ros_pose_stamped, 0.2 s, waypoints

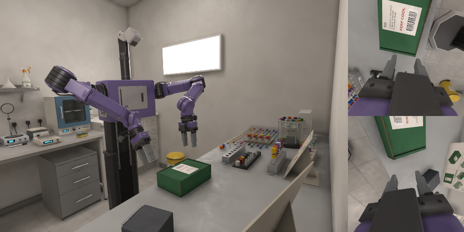R 471 -146 945, 53 4 -85, 84 6 53, 50. L 495 106 965, 10 0 -100, -99 -7 -10, 50. Base. Camera 1171 -607 1262, -74 66 -14, 67 74 -4
right_pose: {position: {x: 0.4711, y: -0.1459, z: 0.9453}, orientation: {x: 0.655, y: 0.703, z: 0.203, w: 0.190}}
right_gripper: {position: 0.0500}
left_pose: {position: {x: 0.4947, y: 0.1056, z: 0.9645}, orientation: {x: -0.729, y: 0.683, z: -0.034, w: 0.034}}
left_gripper: {position: 0.0500}
base: {forward: 0.0000, left: 0.0000, turn_left: 0.000}

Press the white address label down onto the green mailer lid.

right_pose: {position: {x: 0.4700, y: -0.1460, z: 0.9449}, orientation: {x: 0.654, y: 0.702, z: 0.205, w: 0.192}}
left_pose: {position: {x: 0.4893, y: 0.1505, z: 0.9873}, orientation: {x: -0.728, y: 0.682, z: -0.047, w: 0.052}}
base: {forward: -0.0001, left: 0.0000, turn_left: 0.000}
